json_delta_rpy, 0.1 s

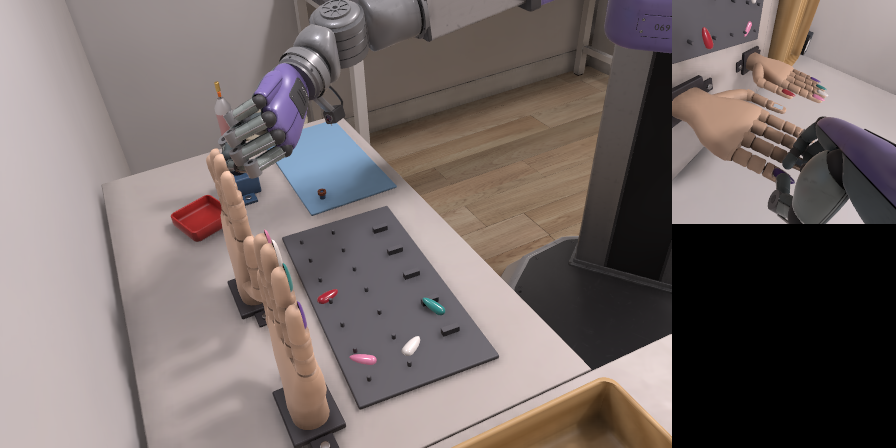R 735 -406 973, 71 -63 -31, 67 75 3, 0, tips 17 37 104, 19 58 104, 6 35 82, -8 31 75, -18 31 67. Base. Camera 1126 35 1312, -64 -47 -61, -52 85 -11

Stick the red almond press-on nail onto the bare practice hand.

{"arm": {"position": {"x": -3.0, "y": 2.2, "z": 2.0}, "rotation": {"roll": -0.2, "pitch": 0.0, "yaw": 0.0}, "thumb": {"thumb_x": 0.0, "thumb_y": -1.3, "thumb_z": -0.2}, "index": {"index_x": -0.3, "index_y": 2.1, "index_z": 0.8}, "ring": {"ring_x": 0.0, "ring_y": 0.2, "ring_z": 0.9}}}
